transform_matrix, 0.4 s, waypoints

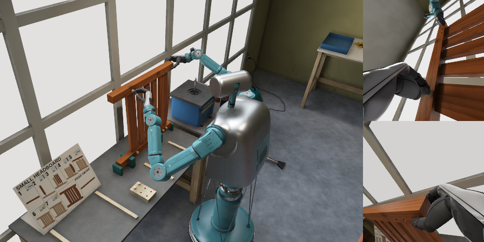R 645 -217 542, 1 94 -34, 100 -1 0, 38, tips 17 20 124, 21 74 126, 4 74 125. L 614 167 536, 100 -2 2, 3 71 -71, 0, tips 16 -46 124, 21 -52 125, 7 -48 124. Base. Camera -380 1364 1474, 40 -70 -59, -85 -53 6
right matrix: 0.004 1.000 0.012 0.645 0.341 -0.012 0.940 -0.217 0.940 0.000 -0.342 0.542; gripper: 0.038; thumb: 0.017 0.020 0.124; index: 0.021 0.074 0.126; middle: 0.004 0.074 0.125
left matrix: -0.005 0.030 1.000 0.614 -0.706 0.708 -0.025 0.167 -0.708 -0.706 0.018 0.536; gripper: 0.000; thumb: 0.016 -0.046 0.124; index: 0.021 -0.052 0.125; middle: 0.007 -0.048 0.124
base: 0.000 0.000 0.000

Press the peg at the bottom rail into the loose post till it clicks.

right matrix: 0.002 1.000 -0.002 0.643 0.342 0.001 0.940 -0.215 0.940 -0.002 -0.342 0.541; gripper: 0.024; thumb: 0.017 0.055 0.112; index: 0.020 0.046 0.117; middle: 0.005 0.055 0.119
left matrix: -0.015 0.006 1.000 0.592 -0.713 0.701 -0.015 0.172 -0.701 -0.713 -0.007 0.527; thumb: 0.016 -0.040 0.122; index: 0.021 -0.059 0.124; middle: 0.005 -0.061 0.124
